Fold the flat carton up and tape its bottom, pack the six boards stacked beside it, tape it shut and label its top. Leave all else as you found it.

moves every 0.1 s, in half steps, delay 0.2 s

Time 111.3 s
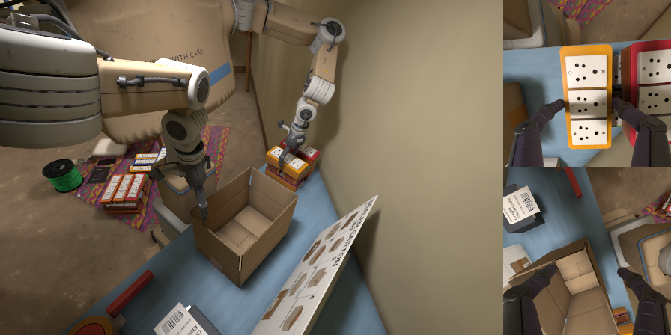C544 R470616343500600500456500590095t500444646i500555646e450521301 L543647422492599506566500575071t500545646i500457647e561547460

L496486499t500472494i500539489
L499472497t500468492i500542487
L499454496t500471494i500539489
L499436491502500501500t500473494i500536490e506458496
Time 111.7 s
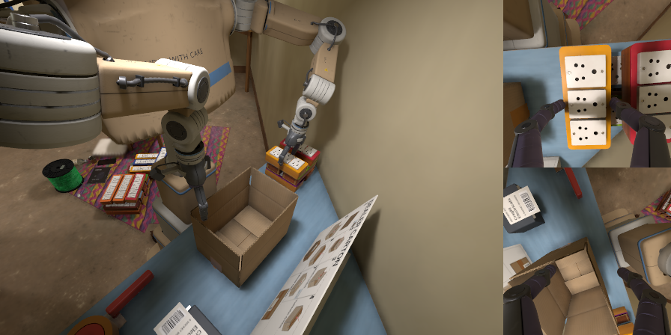C544 R470616343500600500456500590095t500444646i500555646e450521301 L543646422492599506566500575065t500542646i500460646e561546460

L502420473t500475495i500534492e505448478
L502412454503498503500t500476495i500533492e503438459
L494412435504498506500t500477496i500532493e495426436
L485412422e485422422
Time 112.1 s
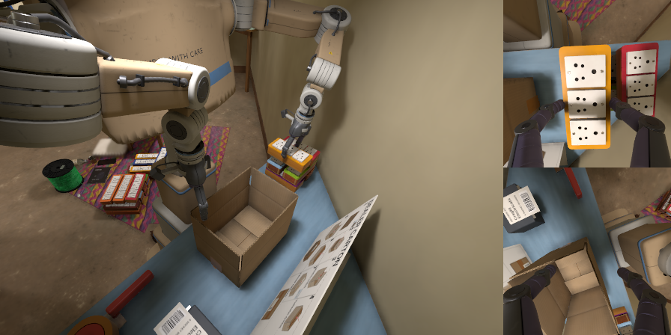C544 R470616343500600500456500590095t500444646i500555646e450521301 L544634419492599507566500575065t500541646i500459646e562538459

L476420419503500503500i500531493e474428416
L469434427503500503500e471444426
L471452447e477468447
L477470465e482482463
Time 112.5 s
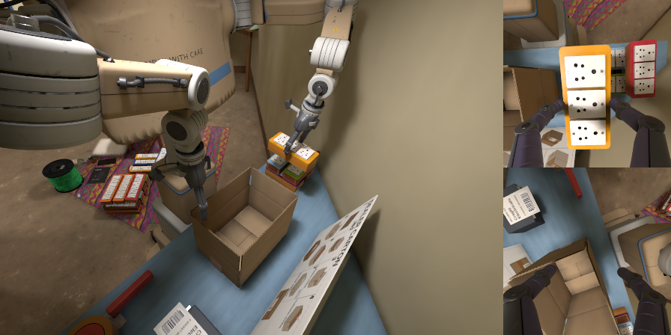C544 R470616343499600500456500590095t500444646i500555646e450521301 L541614402489599510565500576066t500541646i500459646e559522443

L490486486e490492480
L497494497e498504493
Le501506498
hold
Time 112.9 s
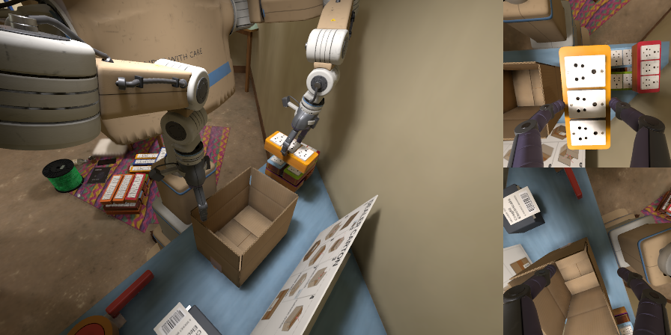C544 R470616343500600500456500590095t500444646i500555646e450521301 L537609395488599510565500576066t500541646i500459646e555516436

hold
hold
B500496499
B500484495
B501469491
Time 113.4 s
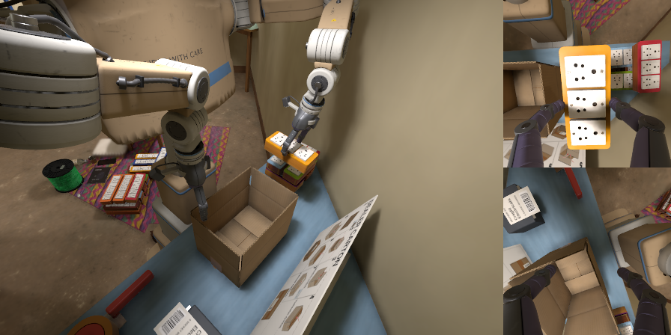C544 R470616343500600500456500590095t500444646i500555646e450521301 L537609395488599510565500576066t500541646i500459646e555517436

B501457488
L488494490503500499500 B501450485
B500448484
B500453486
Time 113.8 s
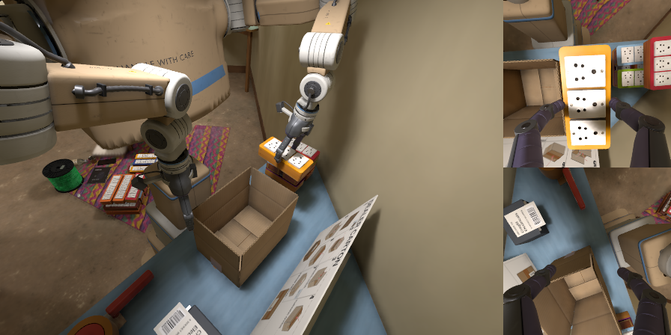C544 R461616333499600500459500591095t500444646i500555646e439521291 L530609383488599510567501574066t500541646i500459646e548517422

B501465490
B501480494
hold
hold
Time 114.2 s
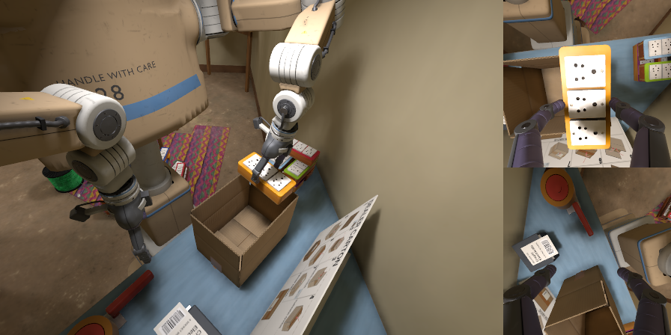C544 R444616316500600500462500593095t500444646i500555646e423521276 L514609363489599512570499571066t500541646i500459646e536517403

hold
L492494498500500500500
hold
hold
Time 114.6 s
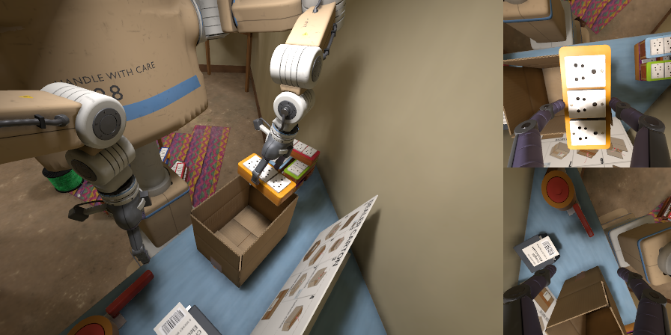C544 R444615317499600500463500593095t500444646i500555646e422521275 L516610363489599511570500571066t500541646i500459646e536517402

hold
hold
L495498496501498503500
L488500490504494506500
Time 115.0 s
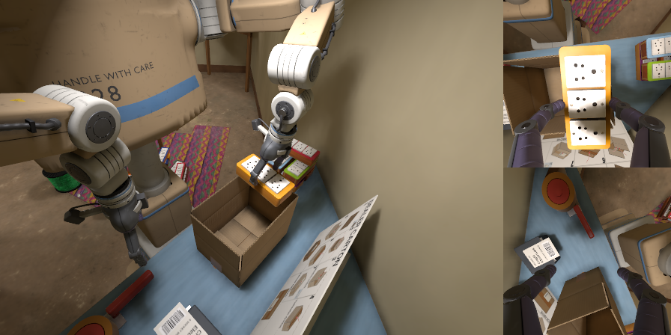C544 R443616315500600500463500593095t500444646i500555646e421521275 L514609362489599511570500571066t500541646i500459646e535517402

L484510484506492506500
L485522482506494506500
L489538488503496503500
L493550496
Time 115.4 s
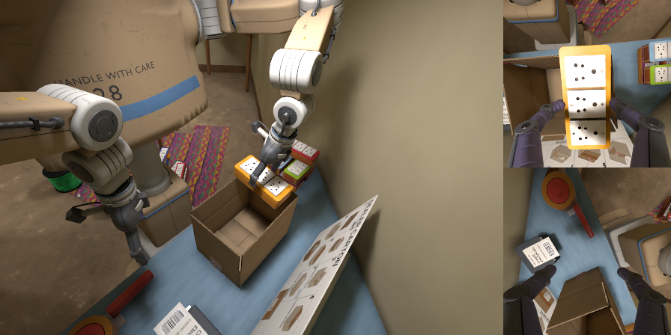C544 R444616316500600500463500593095t500444646i500555646e421521275 L513611361485598514567500574066t500541646i500459646e534519399

L496562501497498497500
L497572503494498494500
L496578505492500493500
L494582504492500491500
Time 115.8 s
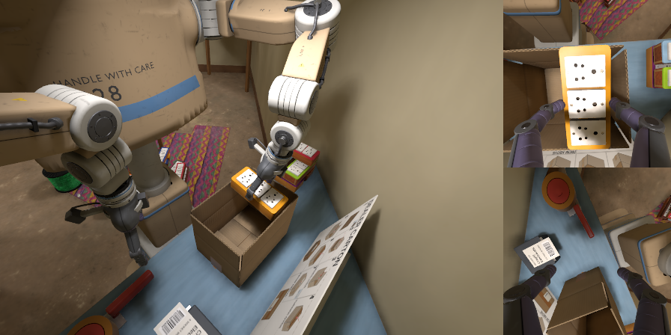C544 R444616316500600500463500593095t500444646i500555646e421521275 L512622359484598514566500575066t500541646i500459646e533527395

L494584504494500492500e489554488
L495584503494500494500e487554489
L495584503e483558493
L495584503497500497500e477560486
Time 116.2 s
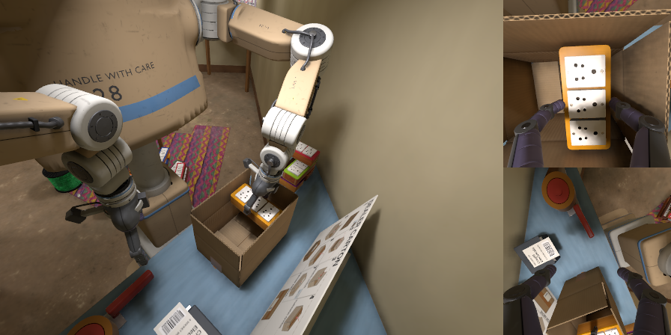C544 R444616316500600500463500593095t500444646i500555646e421521275 L511642359489599510566500575066t500541646i500459646e532539393

L497572501497500497500
L497562501497500497500
L499542502
L497524503
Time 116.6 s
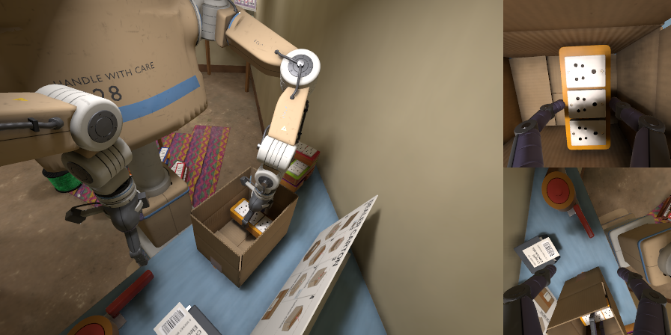C544 R444616316500600500463500593095t500444646i500555646e421521275 L511660359491599508566500575066t500541646i500459646e528552391

L497512503
L497504501
L500500500
hold
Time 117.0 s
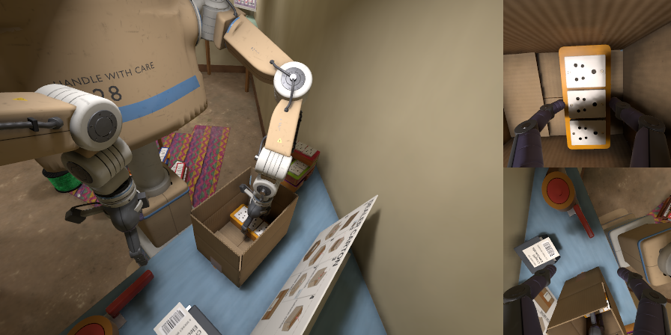C544 R444616316500600500463500593095t500444646i500555646e421521275 L511668359492599507566500575066t500541646i500459646e525558391

hold
Lt500483498i500524496
L497496501t500494500i500508500
L497494501t500501500i500499500
L497490501t500503500i500497500
L497478501t500505500i500495500
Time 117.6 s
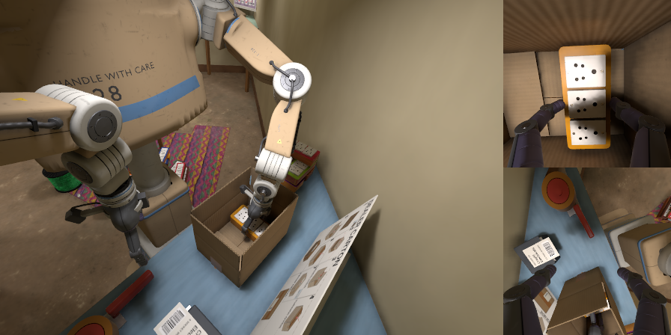C544 R444616316500600500463500593095t500444646i500555646e421521275 L511668359492599507566500576066t500542646i500459647e525558391

L497462501
L497434501i500497500
L496408499i500499500
L496390499e522422503
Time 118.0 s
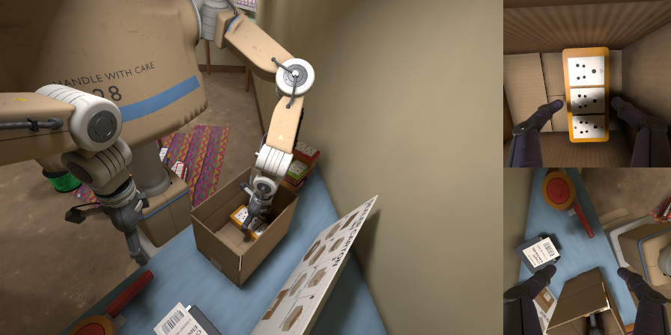C544 R444616316500600500463500593095t500444646i500555646e421521275 L511664359492599507566500576075t500546646i500454647e527555391

L494378498
L496376505
L500382515
L512402535
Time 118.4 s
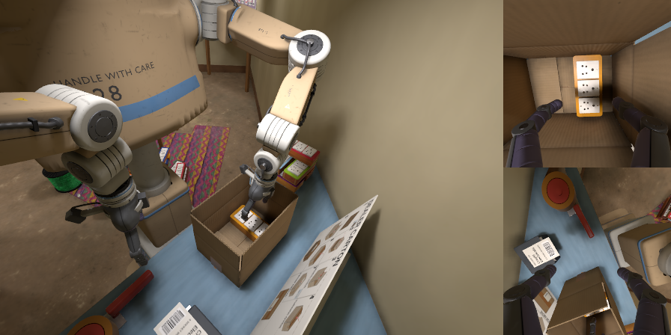C544 R444616316500600500463500593095t500444646i500555646e421521275 L510641358492600506566500576077t500547646i500453647e532539394

L528424557
L545452582e529462581
L558476600e529476600
L563496611e525494611
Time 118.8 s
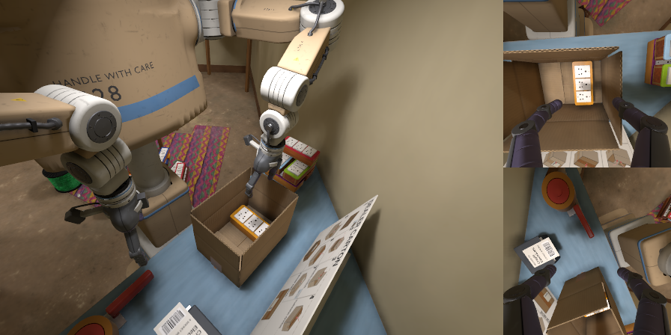C544 R444616315500600500463500593095t500444646i500555646e421521275 L513620365493600506565500576077t500547646i500453647e538525404

L565506613e517504617
L563512611e507510609
L559516603
L556518595
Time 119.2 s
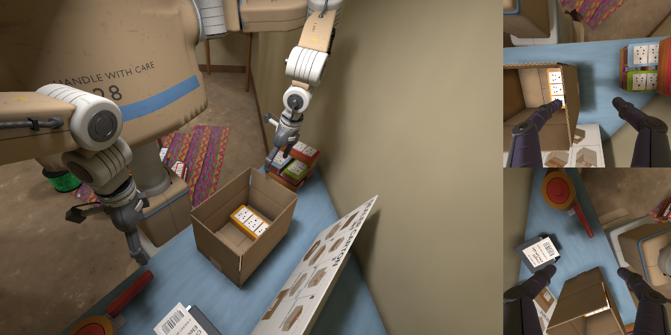C544 R444616316500600500463500593095t500444646i500555646e421521275 L527619388492599506566501576077t500547646i500453647e543522429

L550518592501498498500
L550516587
L550518587503498499500
L551518590
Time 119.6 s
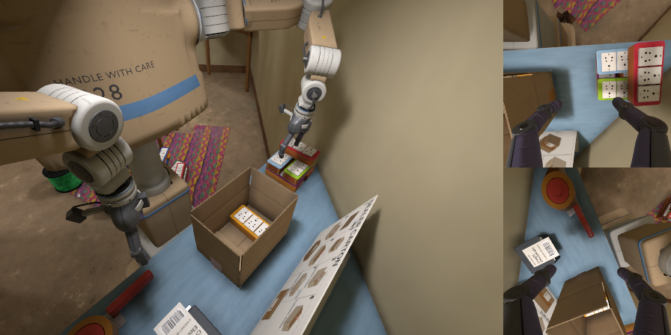C544 R444616316500600500463500593095t500444646i500555646e421521275 L541623410492599506565501576077t500547646i500453647e541526452

L550518587501498498500
L546516580
L540514572501498498500e487520527
L528510551
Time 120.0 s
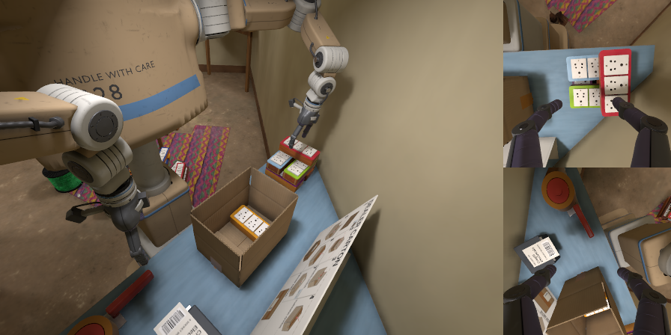C544 R444616316500600500463500593095t500444646i500555646e421521275 L552628430491599506564501577077t500547646i500453647e536530465

L517504533
L508498515
hold
hold
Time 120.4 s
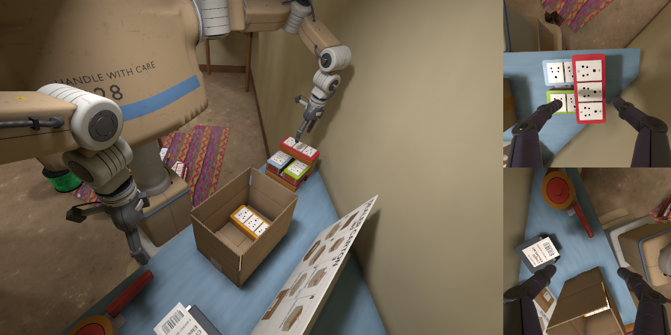C544 R444616316500600500463500593095t500444646i500555646e421521275 L559631442491599506563501578077t500547646i500453647e534533471

hold
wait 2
L497496497
hold
hold
